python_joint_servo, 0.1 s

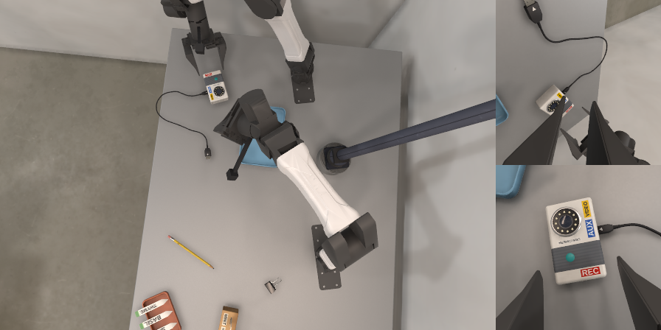R joints -26 29 96 77 62 49, 360 -322 914, -8 56 -82, 99 17 1, 75. L joints 64 15 90 35 106 -64, 344 -89 1018, 51 -44 -74, 65 -37 67, 26. Camera 306 118 1845, -3 -13 -99, -99 11 2
right.servo_j([-0.447, 0.498, 1.675, 1.340, 1.078, 0.857])
right.gripper.move(0.075)
left.servo_j([1.115, 0.268, 1.562, 0.612, 1.844, -1.119])
left.gripper.move(0.026)

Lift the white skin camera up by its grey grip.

right.servo_j([-0.447, 0.500, 1.698, 1.304, 1.077, 0.869])
